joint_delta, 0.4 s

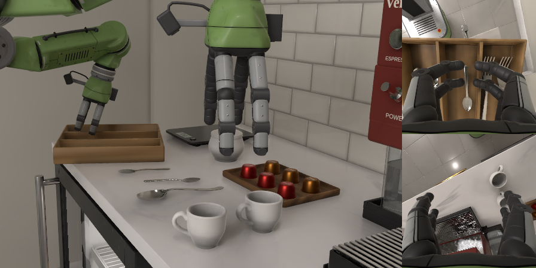R joints 24 13 90 12 116 153 25, 526 -399 212, 0 0 -100, 39 92 0, 126, tips 18 -74 147, 18 74 147, -18 74 147, -18 -74 147. L joints 11 25 41 33 51 -150 -64, 545 334 43, -29 11 -95, 36 93 0, 15, tips 18 16 130, 18 -15 131, -18 -16 131, -18 16 131. Torso joints 786. Camera 219 -867 340, 48 85 -24, 87 -48 2

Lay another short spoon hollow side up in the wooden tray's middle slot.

R500500500500500500500500 L467467602453552456564501t500499500i500501500m500500500r500500500
